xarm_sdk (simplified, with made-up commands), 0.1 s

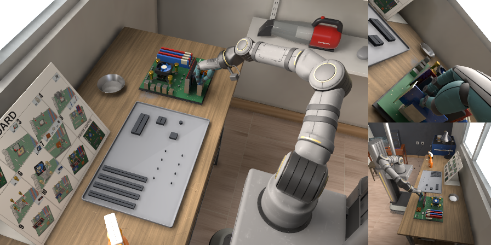R 416 -394 73, 19 2 -98, 98 5 19, 0, tips 13 37 103, 20 44 105, 5 44 105. Base. Camera 208 522 926, 18 -63 -76, -95 -31 3
arm.set_servo_cartesian([415.7, -394.1, 72.9, 168.9, -0.7, 93.1])
arm.set_gripper_position(0)
arm.move_thumb(13.4, 37.4, 103.3)
arm.move_index(20.0, 44.5, 105.3)
arm.move_middle(5.3, 44.1, 104.6)
base.move(0.0, 0.0, 0.0)

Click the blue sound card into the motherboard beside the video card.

arm.set_servo_cartesian([415.3, -394.3, 57.3, 169.4, -0.9, 93.2])
arm.move_thumb(21.4, 78.4, 69.3)
arm.move_index(13.1, 19.5, 89.4)
arm.move_middle(3.3, 23.0, 89.4)
base.move(0.0, -0.1, 0.0)
